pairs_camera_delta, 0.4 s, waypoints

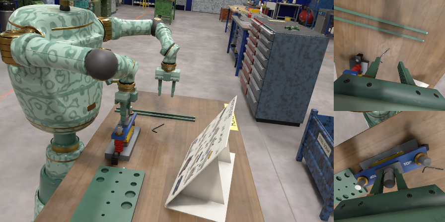R -171 23 1196, -9 91 41, 27 -38 88, 29. L -4 -82 1380, -8 91 41, 99 12 -6, 49. Base. Camera 663, 9 -91 -42

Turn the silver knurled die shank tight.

R: position x=+0 y=-1 z=+0 rotation rx=-2.4 ry=+25.2 rz=+11.6 grip=-6 | L: position x=+0 y=+0 z=+0 | base forward=+0 left=+0 turn_left=+0.0
